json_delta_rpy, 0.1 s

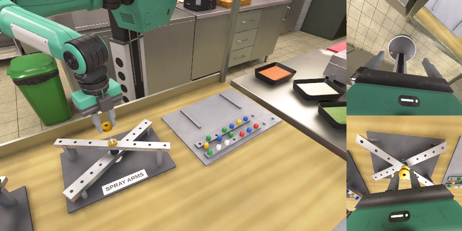R 433 -651 152, 1 0 -100, 23 97 0, 29. L 370 26 353, 1 0 -100, 0 -100 0, 110. Base. Camera 823 -899 549, -42 64 -65, 83 56 1

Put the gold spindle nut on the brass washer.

{"right": {"position": {"x": 2.6, "y": -0.8, "z": -3.3}, "grip": 0.00}}
